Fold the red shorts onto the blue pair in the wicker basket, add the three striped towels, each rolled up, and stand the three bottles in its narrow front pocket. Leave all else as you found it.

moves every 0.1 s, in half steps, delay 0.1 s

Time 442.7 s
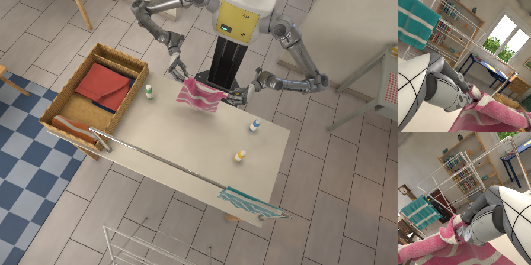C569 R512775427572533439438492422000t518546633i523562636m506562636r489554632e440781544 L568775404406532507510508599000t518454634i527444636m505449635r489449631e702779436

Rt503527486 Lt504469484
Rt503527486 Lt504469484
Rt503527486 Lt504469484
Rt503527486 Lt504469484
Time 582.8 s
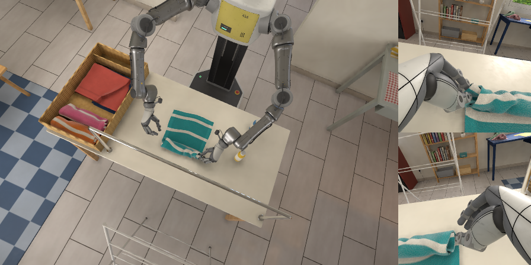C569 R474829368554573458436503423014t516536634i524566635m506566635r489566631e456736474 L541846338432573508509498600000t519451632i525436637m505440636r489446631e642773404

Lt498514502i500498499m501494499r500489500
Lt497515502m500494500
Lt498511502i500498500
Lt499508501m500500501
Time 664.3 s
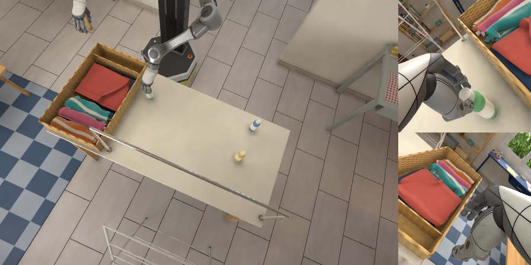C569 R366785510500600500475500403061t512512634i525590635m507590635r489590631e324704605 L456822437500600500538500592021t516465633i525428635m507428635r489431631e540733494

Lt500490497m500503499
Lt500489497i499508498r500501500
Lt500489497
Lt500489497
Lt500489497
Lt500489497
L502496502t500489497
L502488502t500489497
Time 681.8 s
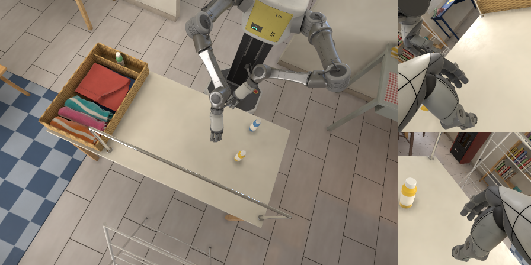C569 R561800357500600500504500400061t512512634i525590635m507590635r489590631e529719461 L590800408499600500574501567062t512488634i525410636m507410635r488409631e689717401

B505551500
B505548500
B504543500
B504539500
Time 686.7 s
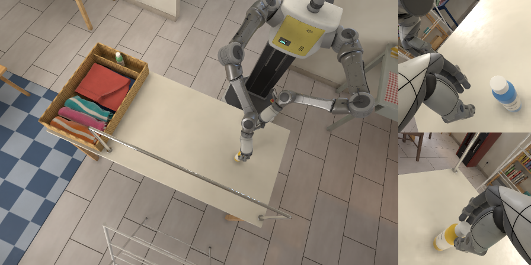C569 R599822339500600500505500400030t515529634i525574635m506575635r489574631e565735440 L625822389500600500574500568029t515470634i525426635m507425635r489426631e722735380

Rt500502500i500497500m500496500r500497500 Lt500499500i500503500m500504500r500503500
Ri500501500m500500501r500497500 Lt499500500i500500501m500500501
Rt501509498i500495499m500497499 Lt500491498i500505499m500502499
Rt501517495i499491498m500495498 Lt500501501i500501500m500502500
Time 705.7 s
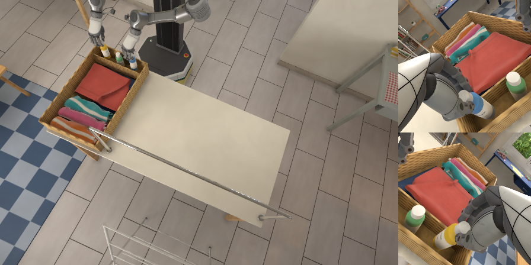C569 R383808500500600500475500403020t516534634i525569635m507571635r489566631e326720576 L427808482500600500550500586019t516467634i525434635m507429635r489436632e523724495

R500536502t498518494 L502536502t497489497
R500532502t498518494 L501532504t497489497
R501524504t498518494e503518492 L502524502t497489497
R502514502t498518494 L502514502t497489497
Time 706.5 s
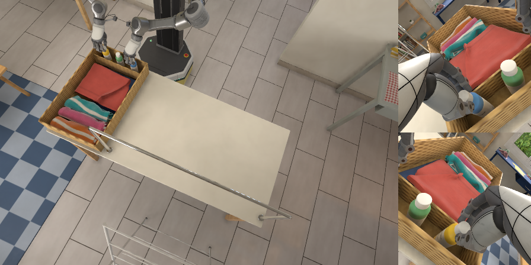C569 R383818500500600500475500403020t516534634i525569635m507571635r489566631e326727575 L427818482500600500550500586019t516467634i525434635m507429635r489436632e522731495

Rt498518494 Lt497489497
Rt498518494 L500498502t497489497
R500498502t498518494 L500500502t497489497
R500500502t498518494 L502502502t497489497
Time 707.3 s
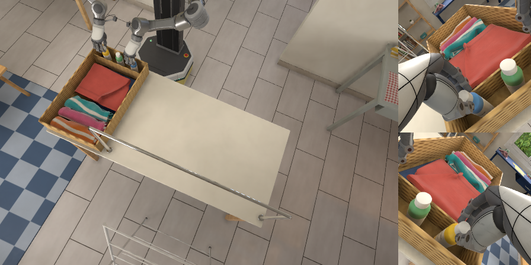C569 R382819500500600500475500403020t516534634i525569635m507571635r489566631e326728575 L427819482500600500550500586019t516467634i525434635m507429635r489436632e522732495

R502502502t498518494 L502502502t497489497
Rt498518494 L502502502t497489497
R502502502t498518494 L502502502t497489497e494498499
Rt499518494 Lt497489497
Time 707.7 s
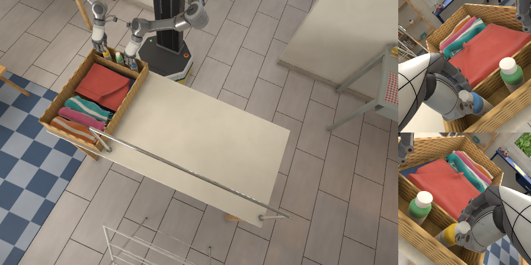C569 R383820500500600500475500403020t516534634i525569635m507571635r489566631e326729575 L427820482500600500550500586019t516467634i525434635m507429635r489436632e522733495

R499502504t499518494 L500500502t497489497
R500502502t499518494 L500502502t497489497
R500504502t499518494 Lt497489497
R500506502t499518494 L502504502t497489497
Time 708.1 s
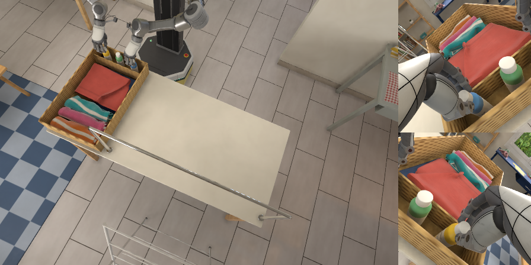C569 R383820500500600500475500403020t516534634i525569635m507571635r489566631e326729574 L427820482500600500550501586019t516467634i525434635m507429635r489436632e521733494

R500498500t499518494m499494498 L500498500t497489497
R500498502t499518494 Lt497489497
Rt499518494 L500498502t497489497
Rt499518494 Lt497489497
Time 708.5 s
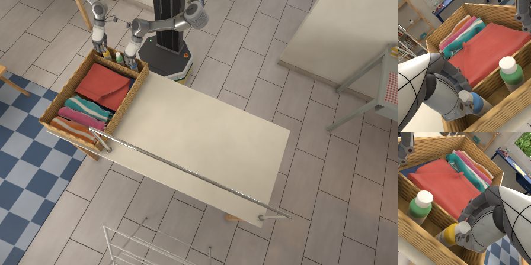C569 R382820500500600500475500403020t516534634i525569635m506571635r489566631e326729575 L427820481500600500550500586019t516467634i525434635m507429635r489436632e521733494

Rt499518494 Lt496489497
Rt499518494 Lt496489497
Rt499515495i498490497 Lt497491498i500503499m500506498
Rt499507498i499496499m500498499 Lt499496499i500501500m500502499
Rt500499500i500501500m500501500 Lt500500499i500499500m500499500
Rr500501500 L502500502t500501500r500499500
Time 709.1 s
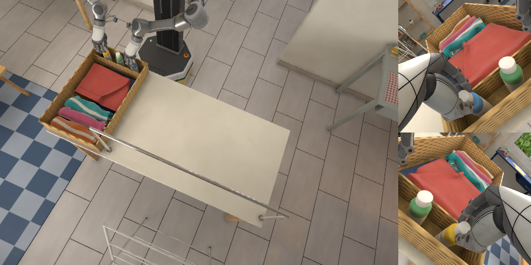C569 R382820500500600500475500403022t516533634i525570635m506572635r489566631e326729575 L427820482500600500550500586021t516468634i525433635m507428635r489436632e521733494

Ri500501500m500501500r500502500 Li500499500m500499500r500498500
Rt500499500m500501500r500502500 Lt500501500i500499500
Ri500501500m500502500r500502500 Lt500502500i500498500m500498500r500497500
Rt500499500i500501500 Lr500498500
Lt500501500m500499500r500499500
Rt499496500i500504500m500503500r500504500 Lt499504500i500494500m500497500r500494500
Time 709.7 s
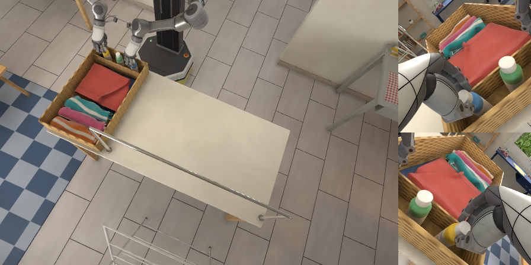C569 R382820500500600500475500403026t515531634i525572635m506574636r489569631e326729575 L427821482500600500550500586026t515470634i525431635m507425635r489432632e522733494

Rt499495500i500504500m500502500r500508500 Li500494500r500491500
Rt499495500i500504500 Li500495500m500499500
Rt500498500i500501500m500499500r500504500
Rt499496500i500504500m500503500r500504500 Lt499504500i500496500m500498500r500496500
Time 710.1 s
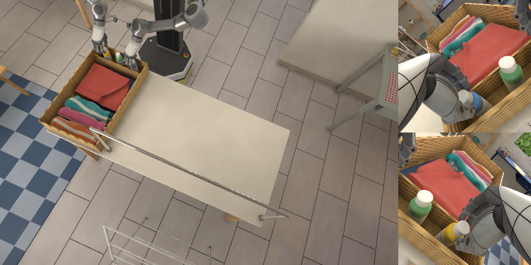C569 R382820500500600500475500403034t515526634i525577635m506576636r489576631e326729575 L427821482500600500550500586034t515474634i525425635m507424635r489424632e522733494

Ri500503500r500504500
Rr500503500
Ri499500500r500501500
Rt499496500i500503500m500503500r500503500 Lt499504500i500496500m499496500r500496500
hold
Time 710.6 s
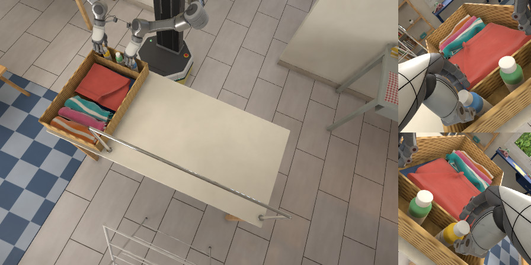C569 R382820500500600500475500403040t514523634i525579635m506579636r489580631e326729575 L427821482500600500550500586040t514478634i525421635m507421635r489421632e522733494

hold
Rt500499500 Lt500501500
Rt499497500i500503500m500504500r500504500 Lt499503500i500497500m500497500r500497500
Rt499496500
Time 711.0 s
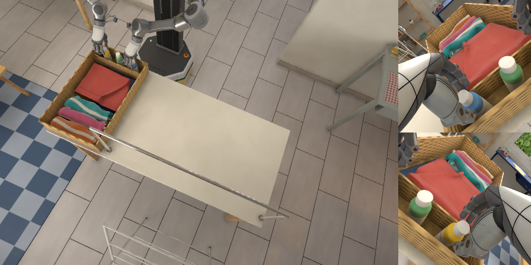C569 R382820500500600500475500403048t513519634i525583635m506583636r489583631e326729575 L427821482500600500550500586048t513481634i525417635m506417635r489416632e522733494

hold
Rt500499500m500500499r500500499
R502494502t500497500i500503501m500503500r500503500 L500492502t499503500i500496500m500497500r500496500
R502488502i500504500 L500486502t499504500m500496500
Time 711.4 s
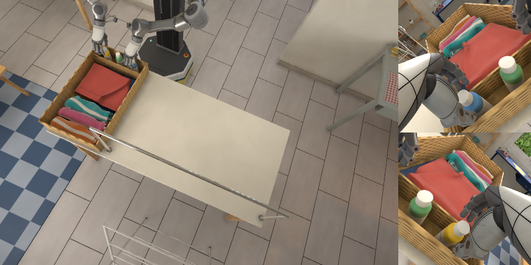C569 R382820500500600500475500403054t513516634i525586635m507586635r489586631e326729575 L427820482500600500550500586054t513484634i525414635m506414635r489413632e522733494

R500478502m500503500 L502478502
R499468504 L502468502
R501460504t500499500r500501500 L502462502
R502458502 L502460502
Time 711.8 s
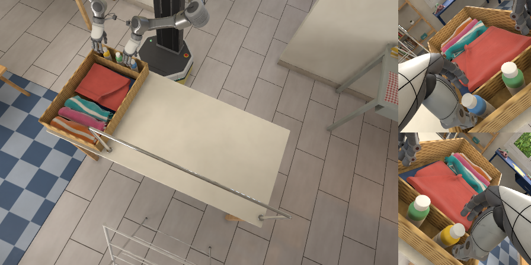C569 R382814500500600500475500403059t512513634i525589635m507589635r489589631e325725576 L427814482500600500550501586060t512487634i525411635m506411635r489411632e523729495

R502456502t499496500i500504500m500504500r500504500e501466504 L502454502t499504500i500496500m500496500r500496500e499464504
R499450504498500500500t499493500i500507500m500507500r500507500e501462508 L503450505498500500500t499507500i500492500m500493500r500492500
R496444512t498490500i500510500m500510500r500510500 L509444507t498510500i500490500m500490500r500490500
R497438518496500501500t500499500i499500500m500501500r500501500 L513438510498500502500t500500499i499500500m501500500r500500499
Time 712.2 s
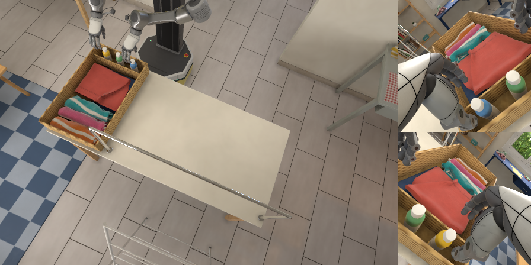C569 R382803501500600499475499403073t511507634i525596635m507596635r489596631e325717579 L428804482499600499550502586074t511494634i525404635m506404636r488403632e525720496

R497436522t500499500i499500500m500501500r500501500 L516438512498500502500t500501500i499500500m501500500r500500499
R497440524498500502500t500497500i500502500m500503500r500502500 L520438513t500502500i500498500m500498500r500497500
R495444523498500502500t499492500i500508500m500508500r500508500e494460529 L520442515498500502500t499508500i500492500m500492500r500492500e524460514
R494444525496500501500t498490499i500510500m500510500r500510500e493462531 L522444515496500501500t498510500i500490500m499490500r500490500e524462516
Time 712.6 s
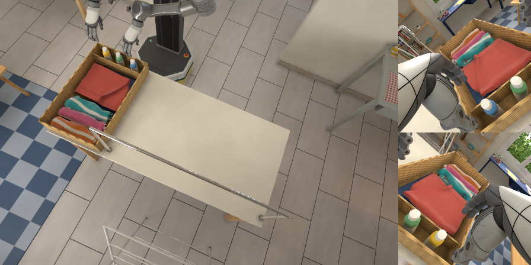C569 R381790506499600496475495403081t511502634i525599635m507600635r489600632e323708586 L432790485498600497550504586080t511497634i525401635m507401636r488400631e531712499

R493446531496500501500t498490500i500507501m500510500r500510500e491468535 L526446518496500501500t498511500i500489500m500489500r500491500e528464518
R493448535496500501500t499491499i500510500m500510500r500509500e491474537 L527448520496500501500t499509499i500491500m500490500r500492500
R494450540496500501500m500506500r500506500e488474541 L531450525496500501500r500494500
R492454541496500501500e490476543 L533452525496500501500i500498500r500496500
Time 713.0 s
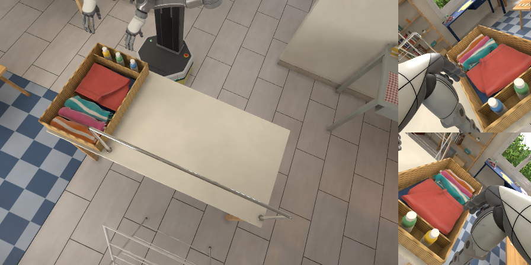C569 R379779513498600492475491404104t509491633i525611635m507612635r488612632e320702595 L438779488496600493550508586104t509509633i525388635m507388636r488389631e538704503

R493462537i500501500 L529460522496500501500
R496472530498500500500 L522470517
R498484516 L513484510
hold
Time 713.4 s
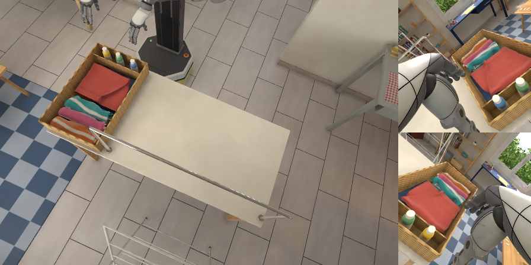C569 R378772519498599489475489404104t509490633i525613635m507612635r488613632e318699602 L443772492495599491550510586104t509510633i525389635m507387636r488387631e544701507

hold
hold
hold
hold
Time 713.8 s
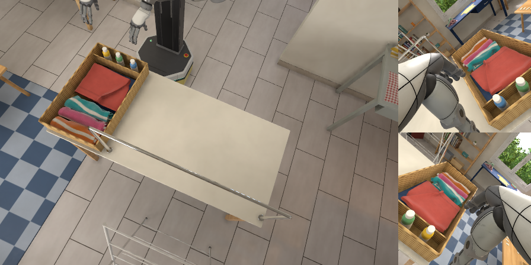C569 R378773519498599490475490404104t509490633i525612635m507612635r488613632e318698602 L442773492495600491550510586104t509510633i525389635m507387636r488387631e544701507

hold
hold
hold
hold
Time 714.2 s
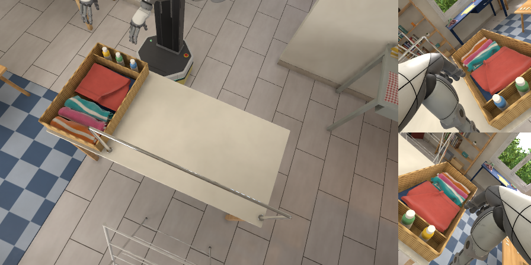C569 R378773519498599490475490404104t509490633i525612635m507612635r488613632e318698602 L443772492495600491550510586104t509510633i525389635m507387636r488387631e544701507

hold
hold
hold
hold
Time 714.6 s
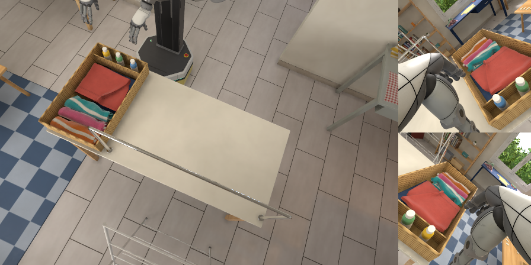C569 R378773519498599490475490404104t509490633i525612635m507612635r488613632e318698602 L443772492495600491550510586104t509510633i525389635m507387636r488387631e544701507

hold
hold
hold
hold
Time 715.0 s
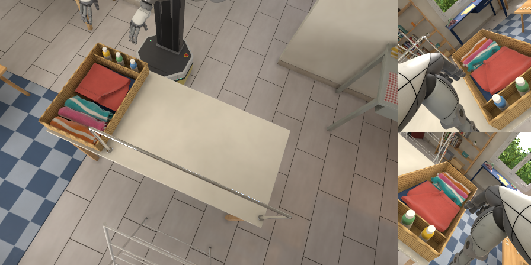C569 R378773519498599490475490404104t509490633i525612635m507612635r488613632e318698602 L443772492495600491550510586104t509510633i525389635m507387636r488387631e544701507

done
